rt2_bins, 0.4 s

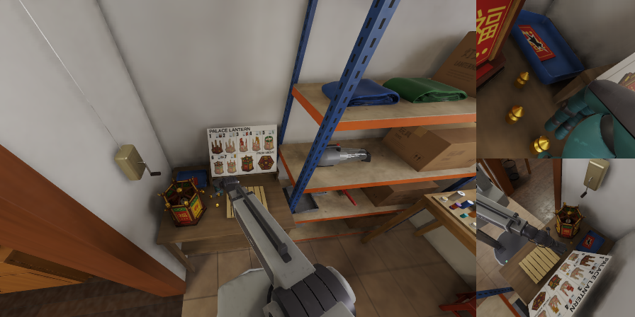R 602 241 43, 0 0 -100, 86 51 0, 24, tips 15 28 122, 24 67 123, 7 66 123, -9 31 79, -18 33 71. Base. Camera 35 166 880, 71 -5 -70, -7 -100 0

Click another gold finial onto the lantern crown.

0 130 127 114 127 127 128 231 128 132 128 128 126 128 128 124 128 128 128 128 128 128 128 128 128 128
